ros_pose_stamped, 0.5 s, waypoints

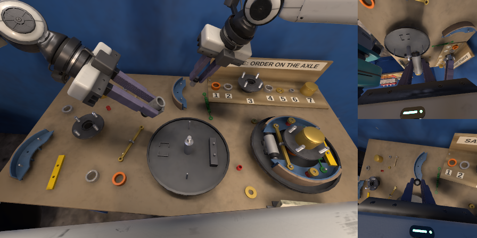R 546 -96 173, 30 35 -89, 1 -93 -36, 23. L 401 41 206, -9 -70 -71, 99 -12 0, 28. Base. Head -4 54. Camera 143 -5 506, 58 -4 -81, -7 -100 0
right_pose: {position: {x: 0.5461, y: -0.0959, z: 0.1733}, orientation: {x: -0.971, y: 0.023, z: -0.151, w: 0.182}}
right_gripper: {position: 0.0234}
left_pose: {position: {x: 0.4010, y: 0.0411, z: 0.2061}, orientation: {x: 0.692, y: 0.612, z: -0.288, w: 0.254}}
left_gripper: {position: 0.0283}
base: {forward: 0.0000, left: 0.0000, turn_left: 0.000}
head: {pan: -0.074, tilt: 0.947}

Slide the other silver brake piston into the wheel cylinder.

right_pose: {position: {x: 0.3912, y: -0.0304, z: 0.2739}, orientation: {x: -0.914, y: 0.101, z: -0.140, w: 0.367}}
right_gripper: {position: 0.0005}
left_pose: {position: {x: 0.4010, y: 0.0413, z: 0.2067}, orientation: {x: 0.691, y: 0.612, z: -0.287, w: 0.254}}
left_gripper: {position: 0.0005}
